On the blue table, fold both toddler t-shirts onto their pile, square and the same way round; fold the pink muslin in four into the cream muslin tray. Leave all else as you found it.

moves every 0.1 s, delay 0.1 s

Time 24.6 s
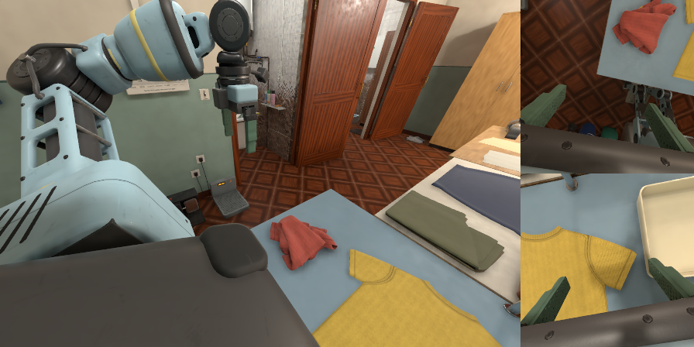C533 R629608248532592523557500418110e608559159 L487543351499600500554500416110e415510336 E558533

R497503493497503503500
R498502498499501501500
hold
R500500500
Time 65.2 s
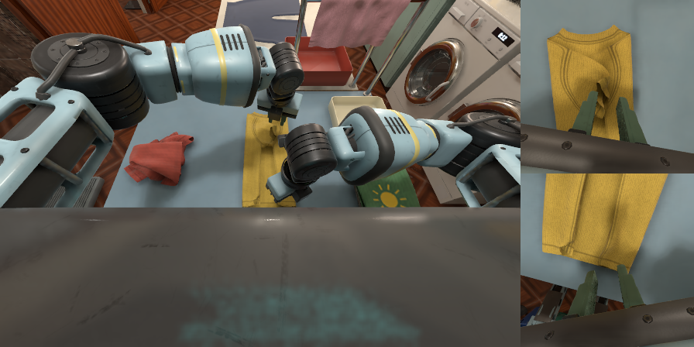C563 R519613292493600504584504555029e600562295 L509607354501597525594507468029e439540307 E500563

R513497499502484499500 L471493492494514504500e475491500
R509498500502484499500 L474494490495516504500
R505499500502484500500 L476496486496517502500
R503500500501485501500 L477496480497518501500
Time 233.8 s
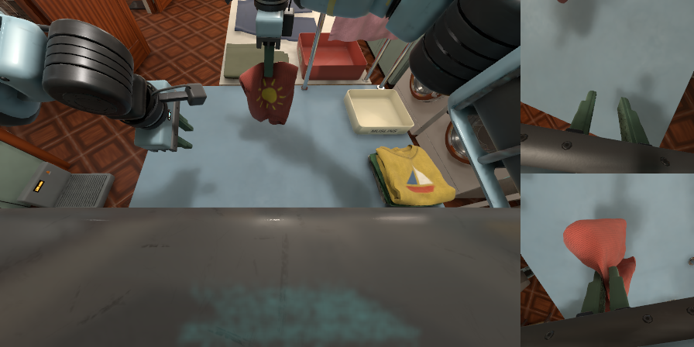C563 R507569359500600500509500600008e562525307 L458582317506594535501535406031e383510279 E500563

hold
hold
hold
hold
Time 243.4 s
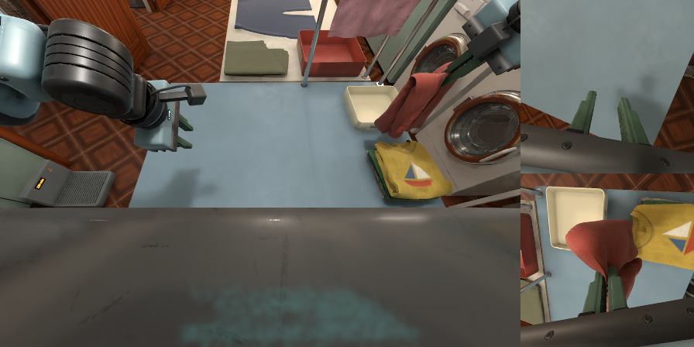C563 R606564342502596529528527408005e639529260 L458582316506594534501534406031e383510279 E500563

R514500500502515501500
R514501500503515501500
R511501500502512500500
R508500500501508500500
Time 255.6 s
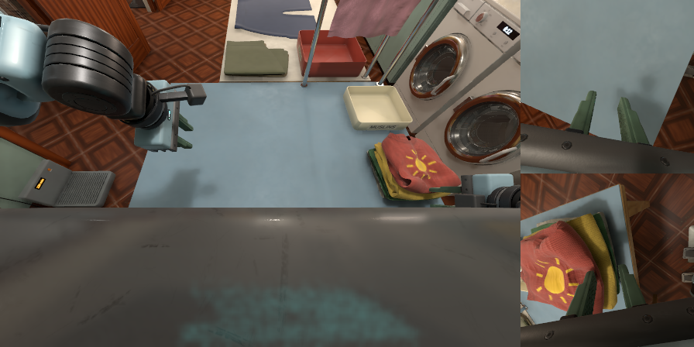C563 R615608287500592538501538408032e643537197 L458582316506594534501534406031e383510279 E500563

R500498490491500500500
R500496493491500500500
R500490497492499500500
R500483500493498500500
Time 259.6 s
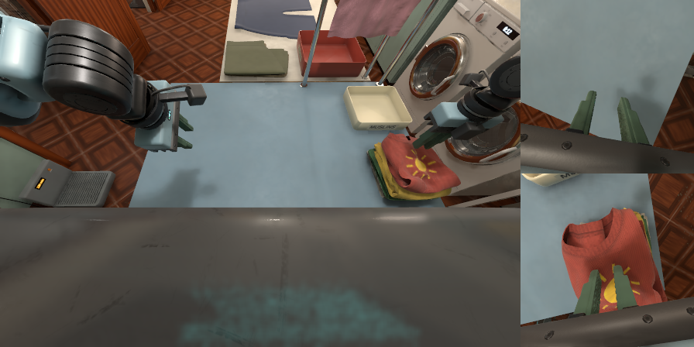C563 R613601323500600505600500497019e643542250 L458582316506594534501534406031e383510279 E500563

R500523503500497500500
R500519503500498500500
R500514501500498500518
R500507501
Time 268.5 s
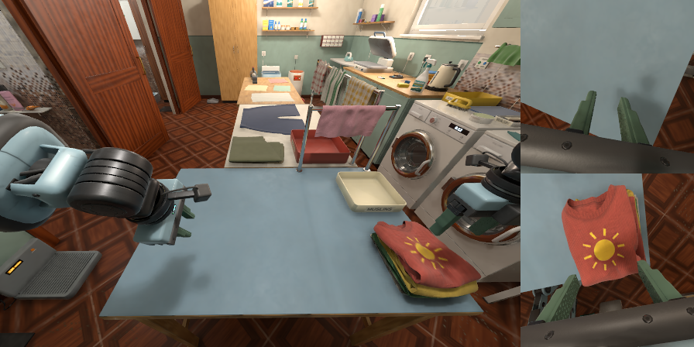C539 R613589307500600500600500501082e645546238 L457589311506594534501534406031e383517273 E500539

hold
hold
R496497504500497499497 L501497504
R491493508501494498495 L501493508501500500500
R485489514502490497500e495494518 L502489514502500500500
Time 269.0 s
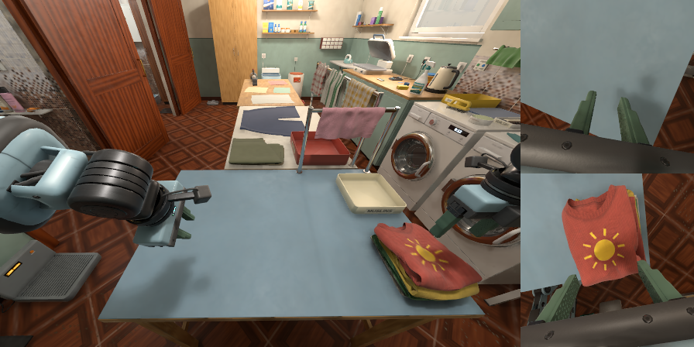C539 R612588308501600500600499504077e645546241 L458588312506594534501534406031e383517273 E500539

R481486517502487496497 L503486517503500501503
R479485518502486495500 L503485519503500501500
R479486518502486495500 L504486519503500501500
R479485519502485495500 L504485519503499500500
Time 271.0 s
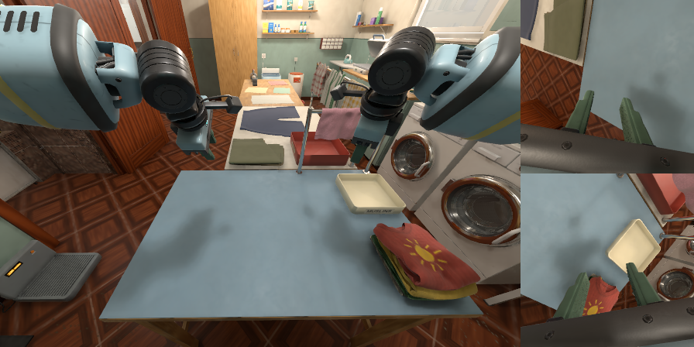C539 R562558349516592537544460581050e611528285 L468558351502585552502552415037e403507283 E500539

R472486521506487498497 L509485518504500501500e515494503
R471485521506486498500e481491509 L509486519503500501500e516495504
R471486521507486498500 L509486519503499500500e517496505
R470485522507487498500 L509485518503499500500
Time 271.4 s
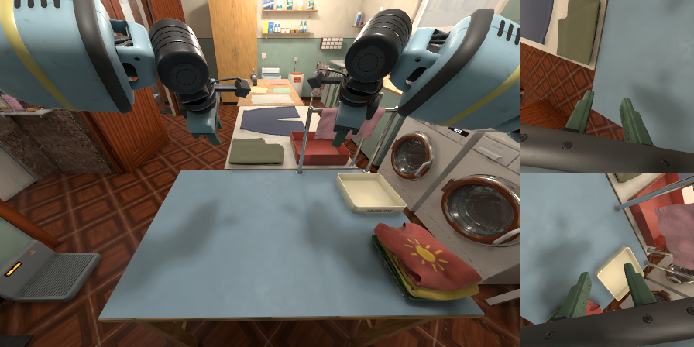C539 R551552357512588546528453583047e604525288 L471552358501583556501556417037e408505284 E500539

R470487521507487498495 L509486518503500500503
R469485522507486498500 L510486519503500501500
R470486521507487498500 L510487518503500501500
R475490517505490498500 L508489515503500500500
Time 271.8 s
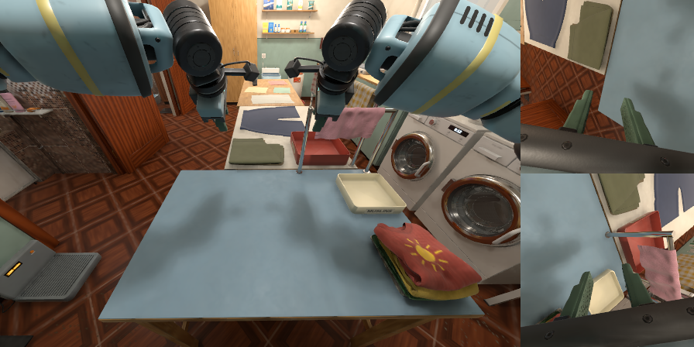C539 R536545367503582558507442581042e593523293 L476545367500581559501559419040e417504287 E500539

R482493513504492499500 L505491511503500500500
R491496507 L503495505
hold
hold
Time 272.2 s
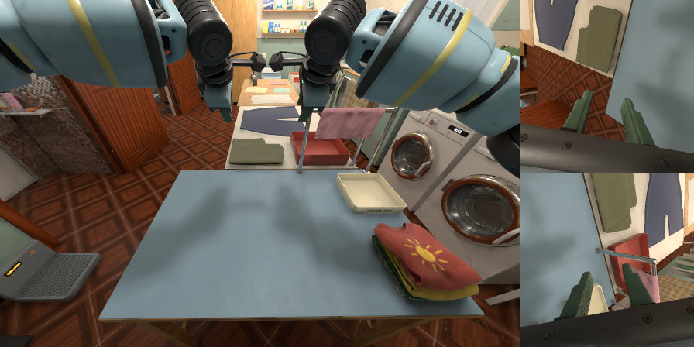C539 R530542372499579561499439579042e589522294 L478542371499579562501562421040e420504288 E500539

R500500500
hold
B501497500
B502493500
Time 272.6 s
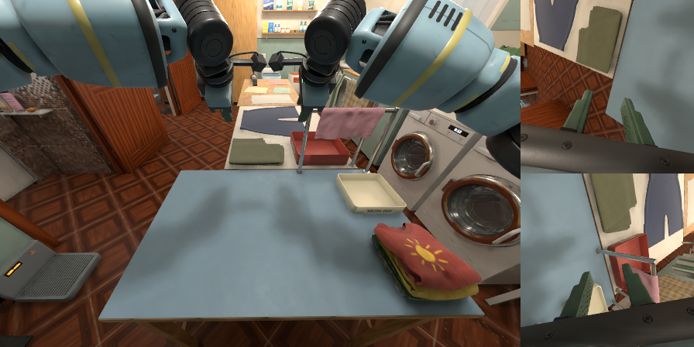C539 R530542372499579561499439579042e589522294 L478542371500579562501562421040e420504288 E500539

R502500500 B503488500
B505483500
B506478500
B507474501
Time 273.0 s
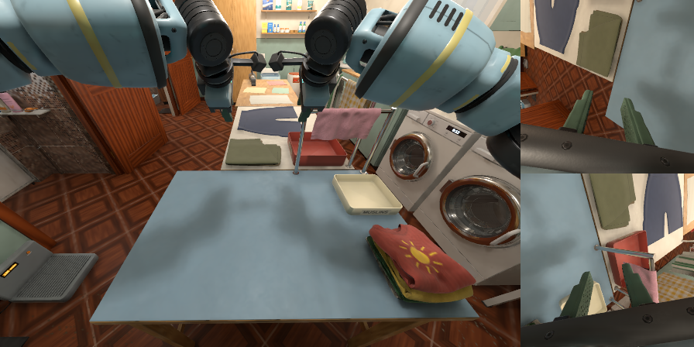C539 R530542372499579562499438579042e589522294 L478542371500579562501562421040e420504288 E500539

B508471501
B509468501
B509465500
B509463500
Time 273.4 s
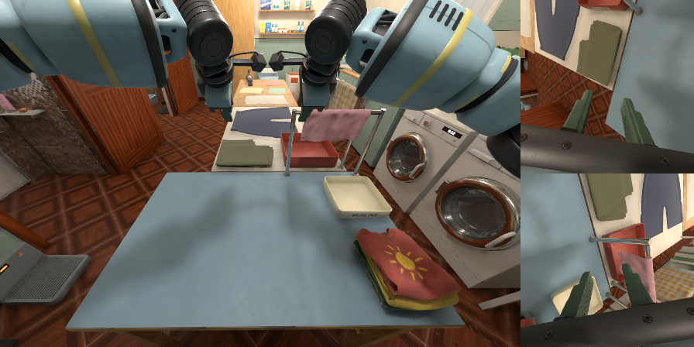C539 R530542372499579561499439579042e589522294 L478542371500579562501562421040e420504288 E500539

B510463500
B510463501
B510463501
B510464501
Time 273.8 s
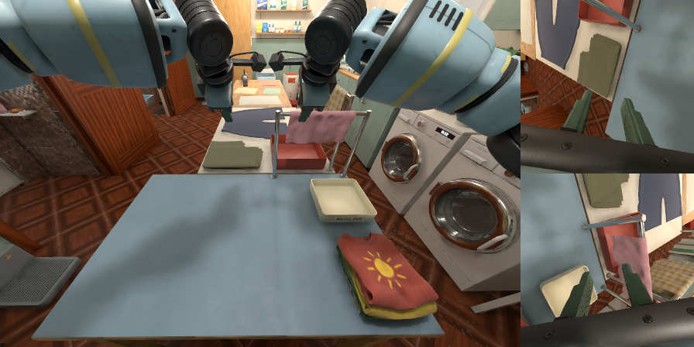C539 R530542372499579561499439579042e589522294 L478542371499579562501562421040e420504287 E500539

L500500500 B509466500
B508469500
B507472500
B507476501
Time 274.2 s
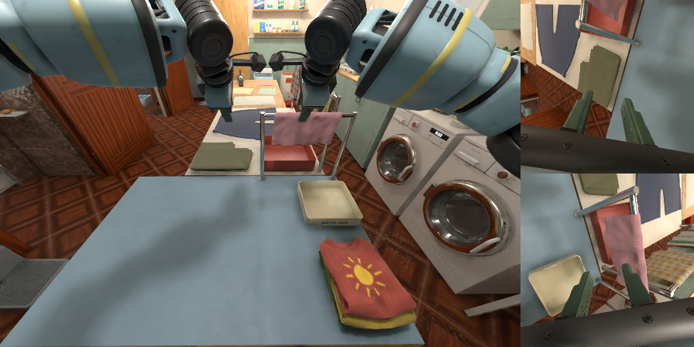C539 R530542372499579561499439579042e587522294 L478542371499579562501562421040e418504287 E500539

B506480501
B504484500
B502489500
B501494500
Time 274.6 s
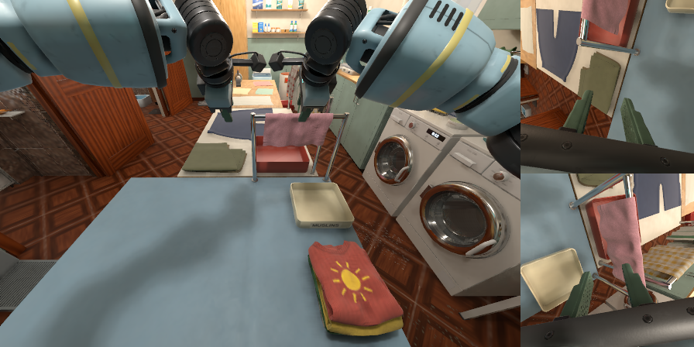C539 R530542372499579561499439579042e588522294 L478542371499579562501562421040e419504287 E500539

hold
R498500500
B501499500
B501497500
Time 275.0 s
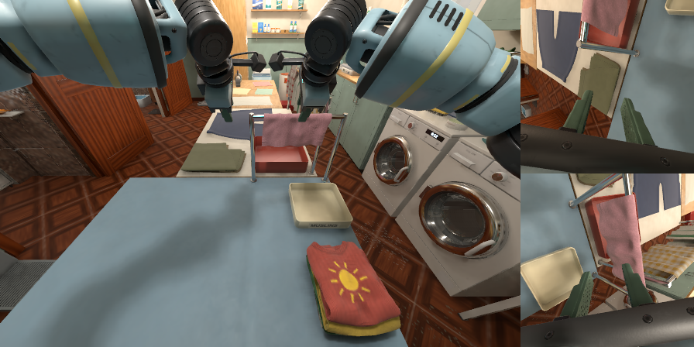C539 R530542372499579561499439579042e589522294 L478542371499579562501562421040e420504288 E500539

B501496500
B501495500
B502494500
B502494500
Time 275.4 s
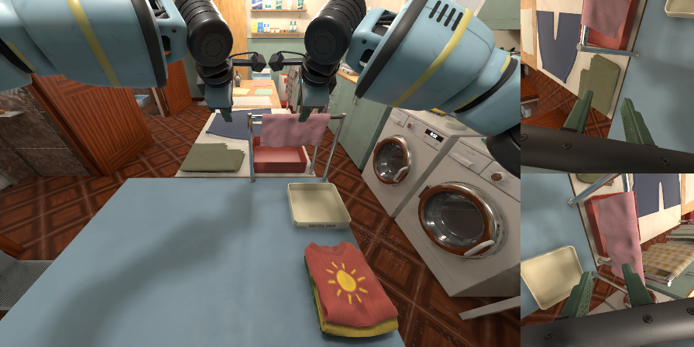C539 R530542372499579561499439579042e589522294 L478542371499579562501562421040e419504288 E500539

B502493500
B502493500
B502492500
B502491500
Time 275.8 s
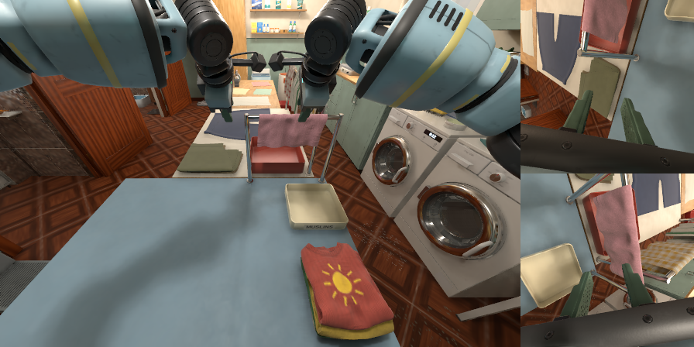C539 R530542372499579561499439579042e588522294 L478542371499579562501562421040e419504287 E500539

B502491501
B503491501
B503490500
B503489500
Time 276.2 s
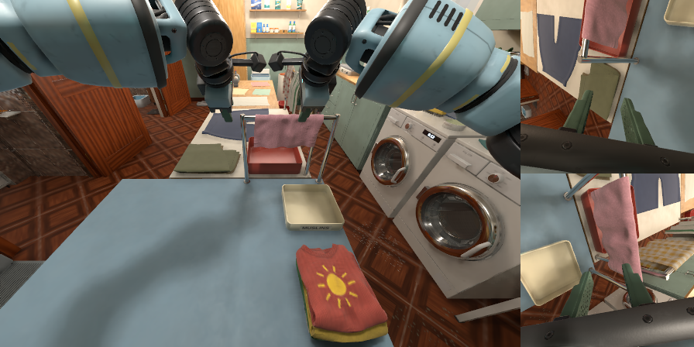C539 R530542372499579561499439579042e589522294 L478542371499579562501562421040e420504288 E500539

B502489500
B502490500
B503490500
B503490500
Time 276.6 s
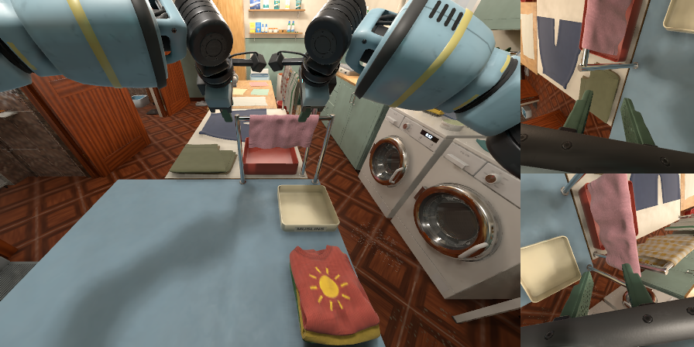C539 R530542372499579562499438579042e589522294 L478542371499579562501562421040e420504288 E500539

B503489500
B503490500
B503490500
B502490500
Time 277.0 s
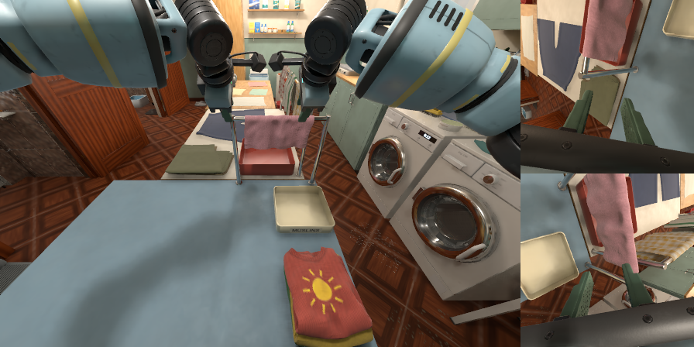C539 R530542372499579561499439579042e589522294 L478542371499579562501562421040e420504288 E500539

B502491501
B502492501
B502492500
B502492500
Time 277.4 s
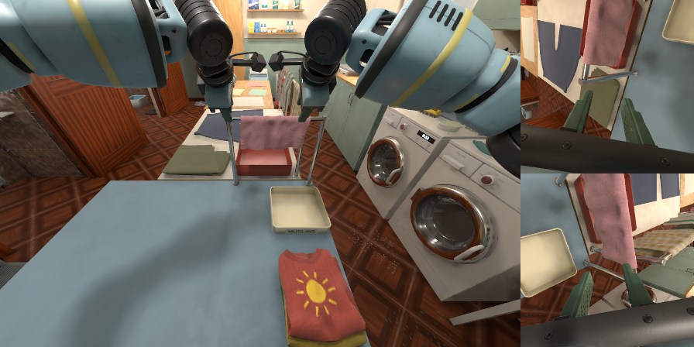C539 R530542372499579561499439579042e588522294 L478542371499579562501562421040e419504287 E500539

B502493500
B502494500
B502495500
B501496500
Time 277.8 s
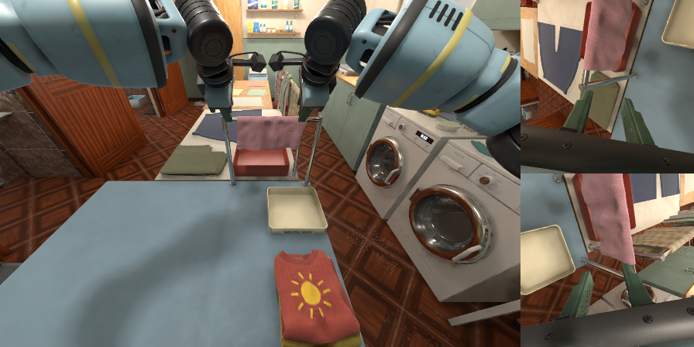C539 R530542372499579561499439579042e589522294 L478542371499579562501562421040e420504288 E500539

B501497500
B500498500
hold
B500499500
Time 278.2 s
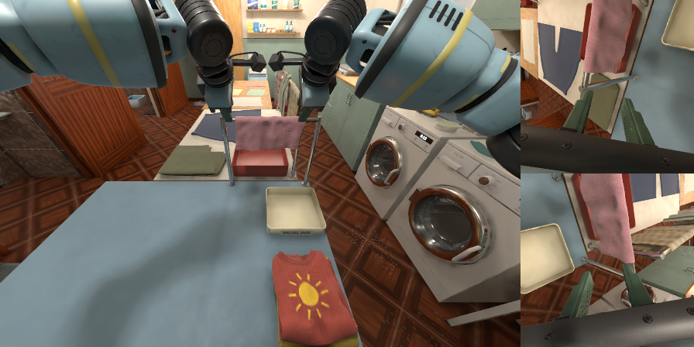C539 R530542372499579561499439579042e589522294 L478542371499579562501562421040e420504288 E500539

hold
hold
hold
hold
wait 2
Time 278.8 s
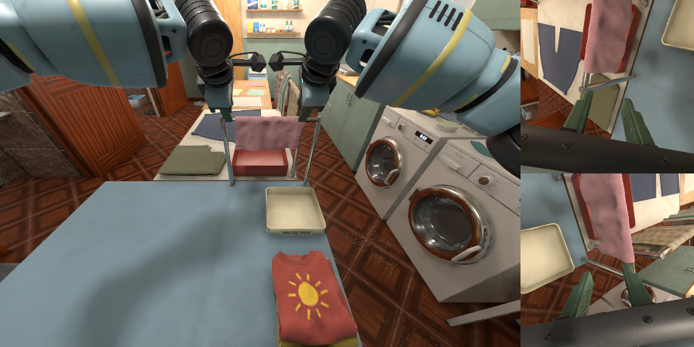C539 R530542372499579561499439579042e589522294 L478542371499579562501562421040e420504288 E500539

hold
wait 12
R501503506 L502503506
R503507512 L504506512
R505511519 L506511520
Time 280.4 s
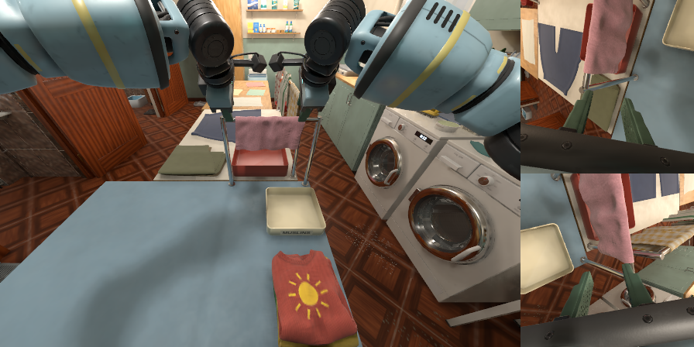C539 R531543374499579561499439579042e588523295 L478543373499579562501562421040e422506289 E500539

R506513524 L508514525500500500503
R506515527 L508515528
R506514527500500500503 L508514528
R506514526 L508514527
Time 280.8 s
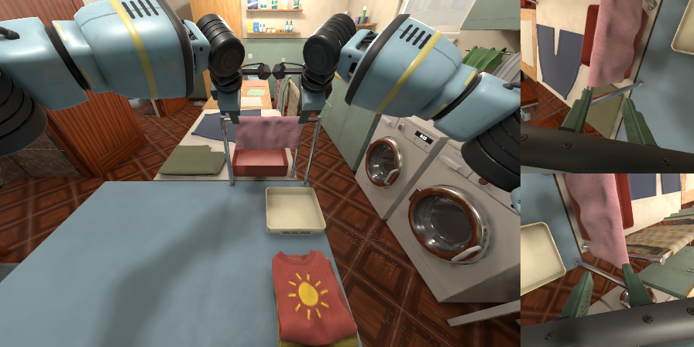C539 R533549385499579561499439579044e583527297 L482549384499579561501561421043e431513294 E500539

R506514525 L508514526
R505511521501501500500 L507511522
R504508515 L505508516
R502503508 L502504508
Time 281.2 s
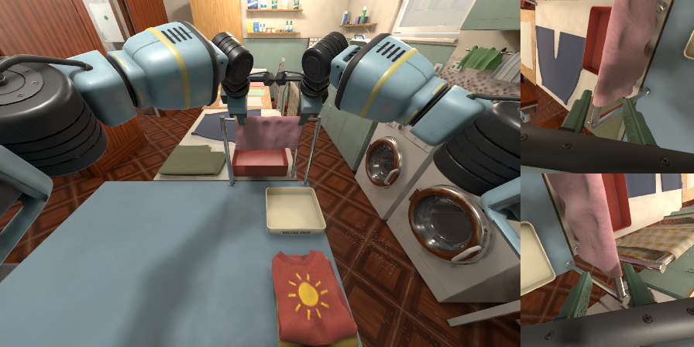C539 R536554394500579561500439579045e578530299 L484554394499579561501561421043e442520297 E500539

hold
hold
hold
R500503502 L501503502
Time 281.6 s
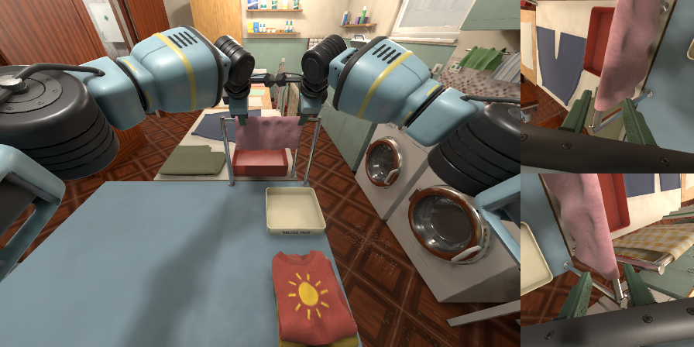C539 R536554395500579562500438579045e577530299 L484554394499579562501562421043e442521297 E500539

R500506505 L501507505
R499510507 L501511508
R499512509500500500497 L500513511
R500513510 L501514511
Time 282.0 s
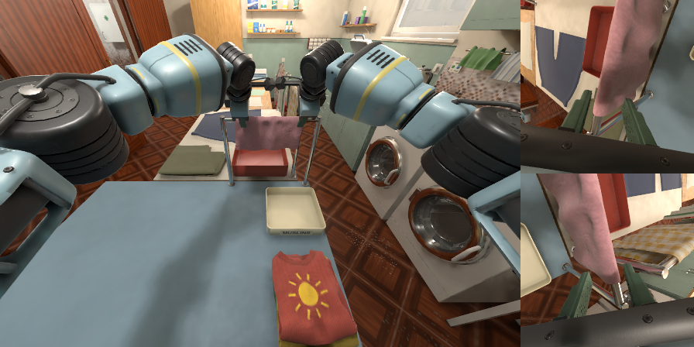C539 R535557397500579562500438579045e576531299 L485557397499579562501562421043e445523298 E500539

R500512510 L501514510
R500509508 L501512509
R499507505 L500509506
L500504503
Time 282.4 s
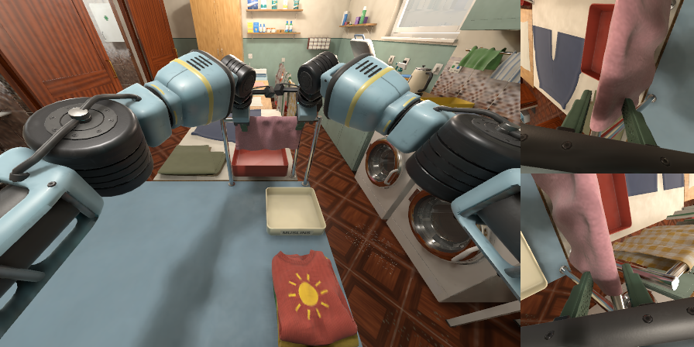C539 R535562401500579562500438579042e571534300 L485564401500579562501562421043e452529298 E500539

R500501501
hold
hold
R500500500500500500497 L501499499500501500497
L500498499
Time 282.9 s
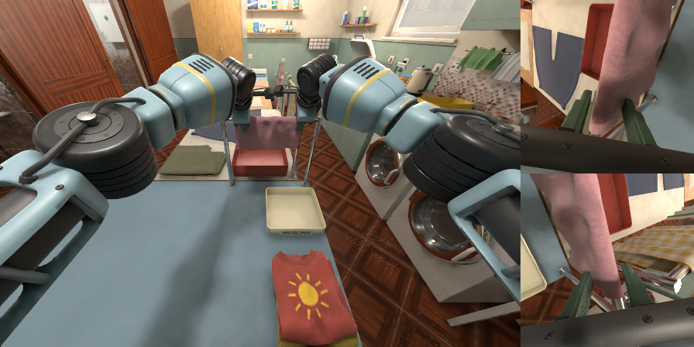C539 R535562401500579562500438579040e571534300 L485564401500579562501562421043e452530298 E500539

R500499500500500500497 L500498499500500500497
L500499499
R500500500500500500497 L500499500500500500497
hold
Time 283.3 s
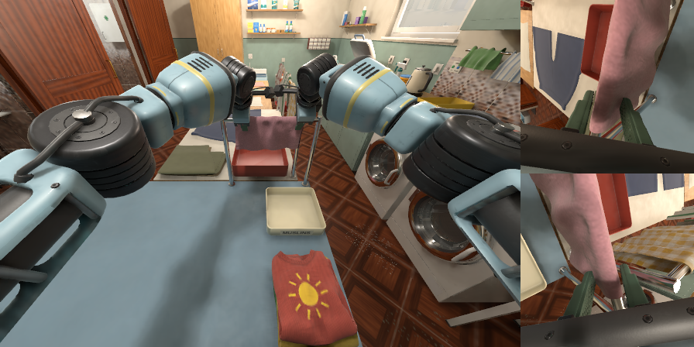C539 R535562401500579562500438579033e570534300 L485563401500579562500562421035e452529298 E500539

R500500500500500500497 L500500500500500500497
hold
R500500500500500500497 L500500500500500500497
hold
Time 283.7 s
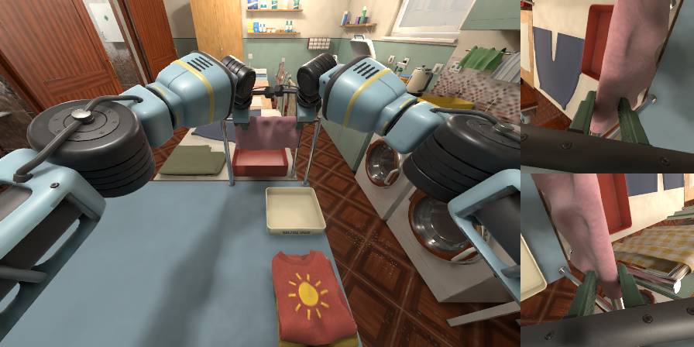C539 R535562401500579562500438579027e570534300 L485563401500579562500562421029e452529298 E500539

R500501500500500500497 L500501500500500500497
hold
L500501499499500500497
hold
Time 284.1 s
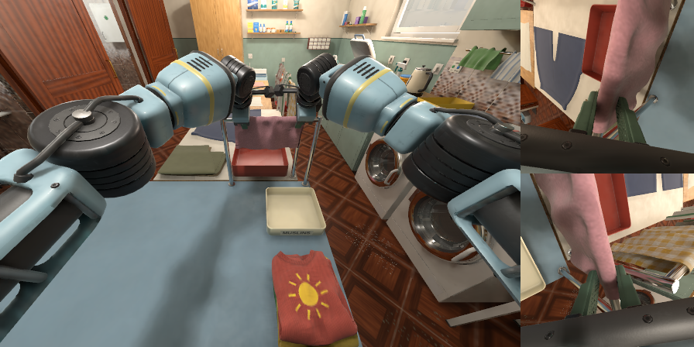C539 R535562401500578562500438578025e570534300 L485563401500578562500562422026e452529298 E500539

L501502498
hold
R500501499499500500497 L501502498500500500497
hold
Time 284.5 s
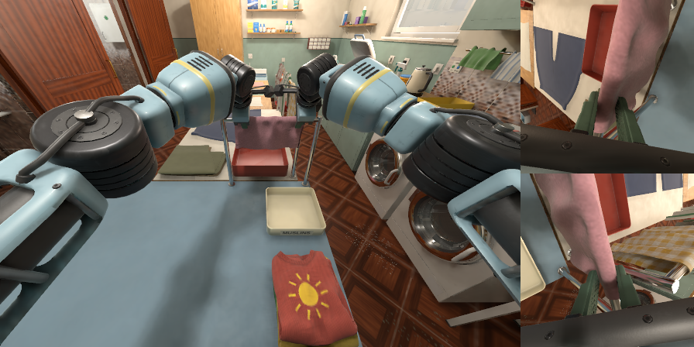C539 R535562401500578562500438578025e570534300 L485562401500578562501562422023e452529298 E500539

R500501498
R500501498500500500497 L501502497499500500497
hold
R500502497499500500497
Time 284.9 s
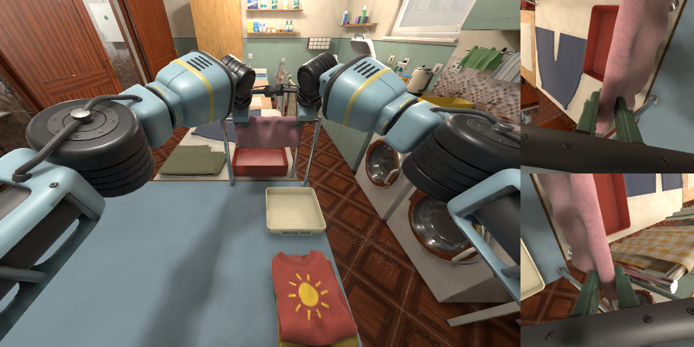C539 R535562402500578562499438578021e570534300 L485562401500578563501563422022e451529298 E500539

L501503497
hold
hold
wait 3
R500502495 L501502495
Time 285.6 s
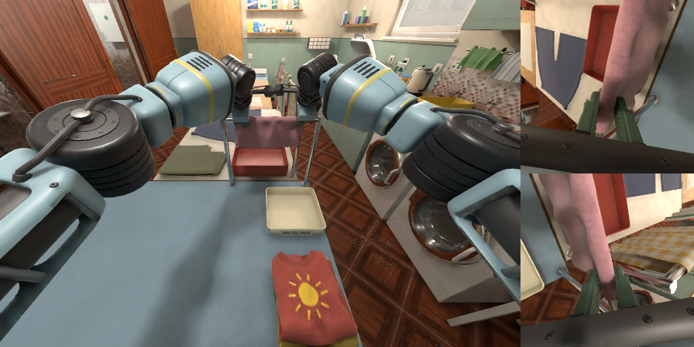C539 R535562402500578563499437578020e570534300 L485562401500578563501563422022e452529298 E500539

R500501493 L501502493
R500501492 L501501492
R500500492 L501500492
R500500492 L501500492
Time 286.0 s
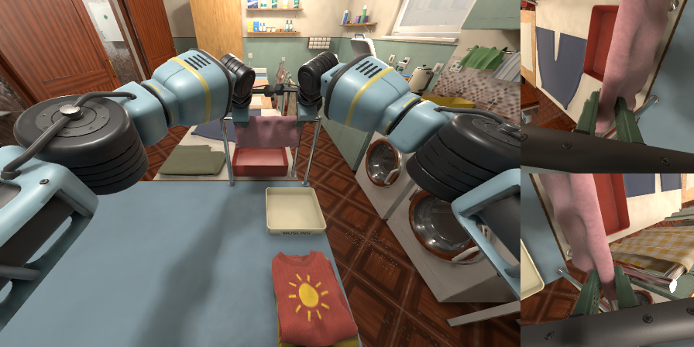C539 R536561401500578563499437578020e572534300 L485562400500578563501563422022e449528298 E500539

R499500492 L501500492e498495500
R499499492 Le499495500
R499498492 L502499493
R500499494 L501500495
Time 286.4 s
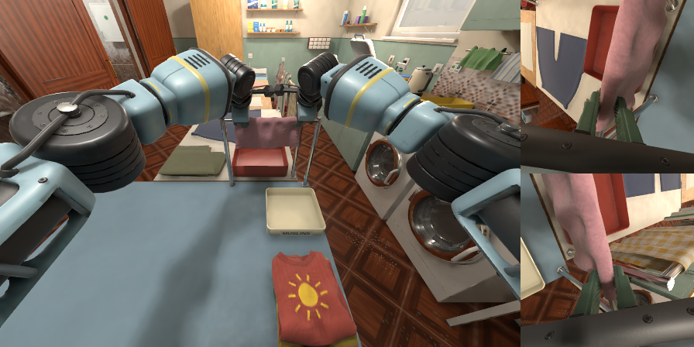C539 R536561401500578563499437578021e572534300 L485562401500578563501563422023e449527298 E500539

R499499496 L502499496
R499498497 L501498498
R499498499499500500497 L501498500499500501497
L501498500
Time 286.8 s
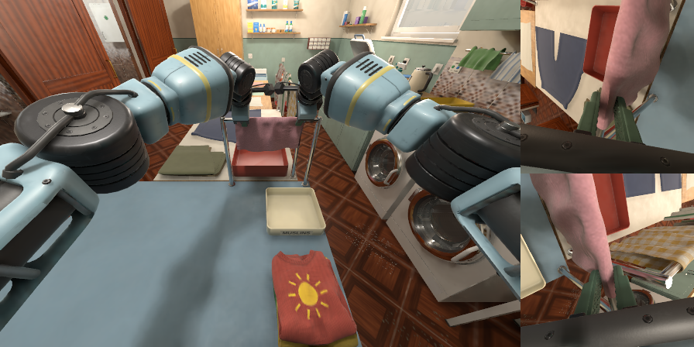C539 R535560401500578562499438578018e571534300 L485561401499578562501562422019e452528298 E500539

R500499500 L501500500499500500497
hold
hold
hold
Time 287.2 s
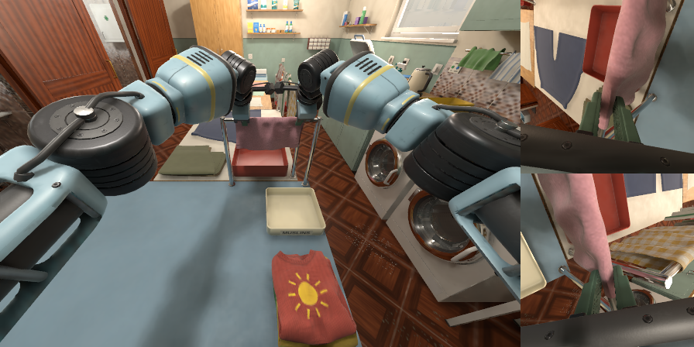C539 R535560401500579562499438579018e570533300 L485561401500579562501562421018e453528298 E500539

hold
hold
hold
hold
hold
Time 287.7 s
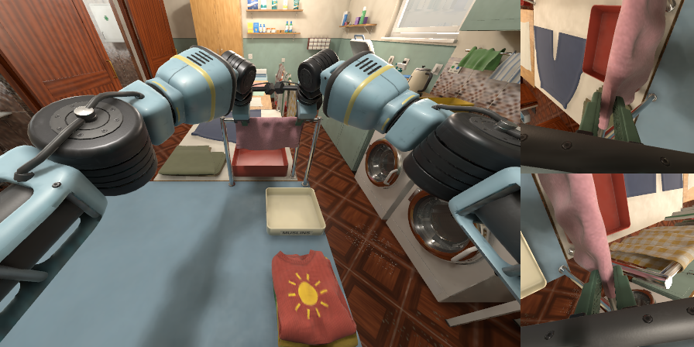C539 R535560401500579562499438579018e570533300 L485561401499579561501561421018e453528298 E500539

hold
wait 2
L500500500
R500498499 L500499499
R500497499 L500498499
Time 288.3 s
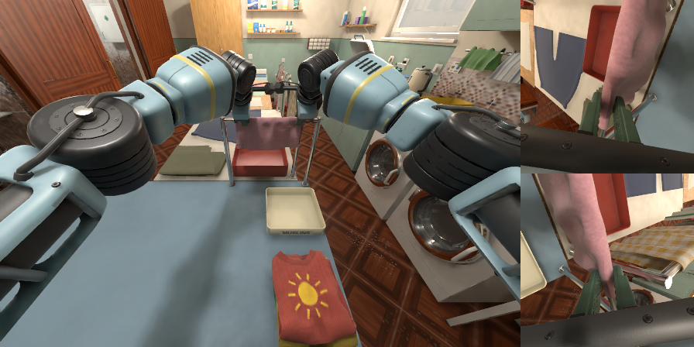C539 R535560401500579562499438579018e571533300 L485561401499579562501562421018e453528298 E500539

R500497499 L500497498
R500496498
R500496498 L500497498
R500496498 L500497497
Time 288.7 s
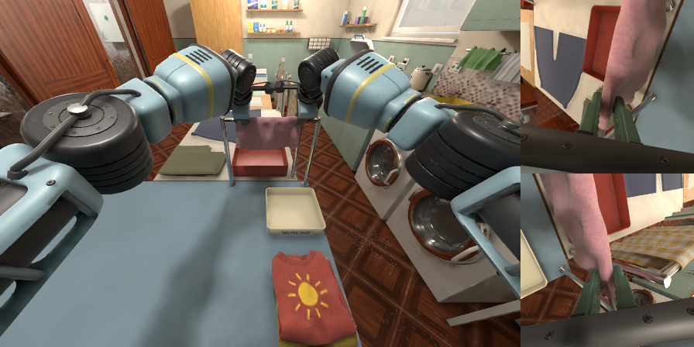C539 R535559400500579561499439579018e571533300 L485560400499579561501561421018e452527298 E500539

L500496497
R500497499
R500498499500500500497 L500497498
R501499499
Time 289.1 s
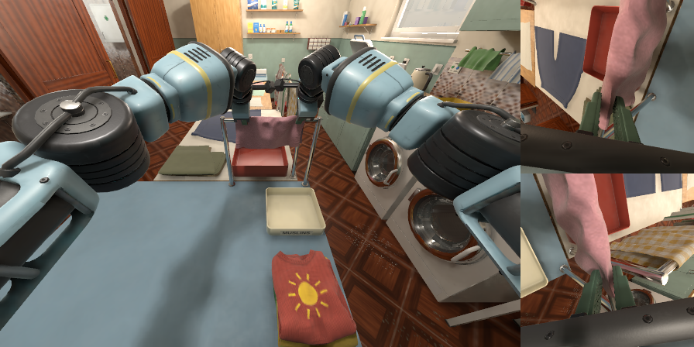C539 R535558400500579561499439579015e572532300 L485559400500579562501562421017e450526298 E500539

R500500500500500500497 L500499499500501500497
R500500500 L499499499
R500499499500500500497 L499499499500500500497
R500499499 L500499499
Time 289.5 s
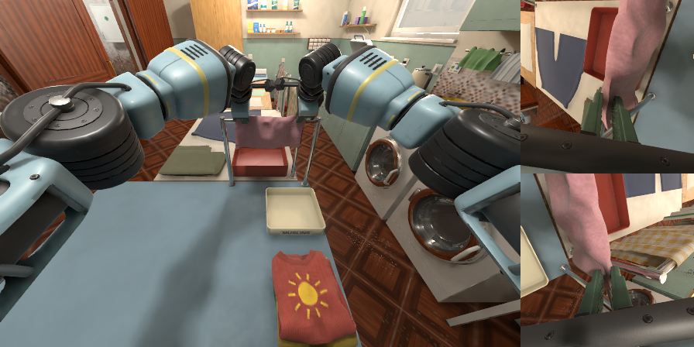C539 R535557399500579561499439579008e572532300 L485558399500579562500562421012e449525298 E500539

R500499499500500500497 L500499500500500500497
R500499499 L500499499
R501500500 L499500499500500500497
L500500500
